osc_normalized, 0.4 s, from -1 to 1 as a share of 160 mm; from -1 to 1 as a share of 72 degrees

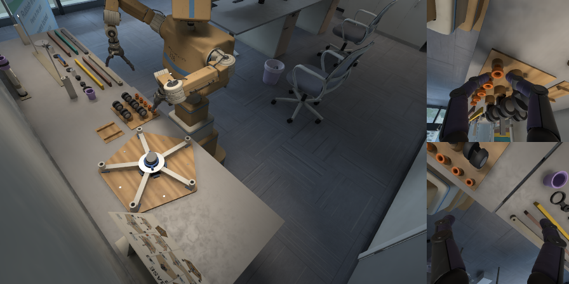R 299 -362 188, 0 -1 -100, 64 -77 0, 126, tips 0 -85 140, 0 85 140. L 277 -46 47, 19 -35 -92, 87 50 -1, 30, tips 0 22 146, 0 -24 147. Base. Camera 837 942 1067, -50 -41 -76, -72 69 9

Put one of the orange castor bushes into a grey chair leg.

[0.000, 0.000, 0.000, 0.000, 0.000, 0.000, -1.00, 0.000, 0.000, 0.000, 0.000, 0.000, 0.000, 0.001, -0.001, -0.038, 0.000, 0.000, 0.000, 0.91, 0.000, -0.044, 0.000, 0.000, 0.033, 0.000, 0.000, 0.000, 0.000]
